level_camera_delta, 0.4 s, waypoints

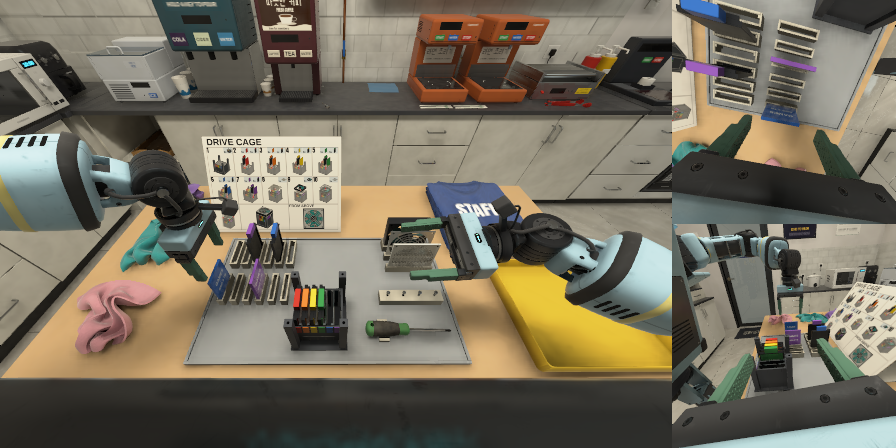R 140 342 264, -99 17 3, 0 -17 99, 88. L -280 423 305, 0 100 -1, -1 -1 -100, 86. Base. Head 0 46. Camera 587, 0 72 69, 100 0 0

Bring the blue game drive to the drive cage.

R500501500 L487530504501499501500 B500500500 E501500
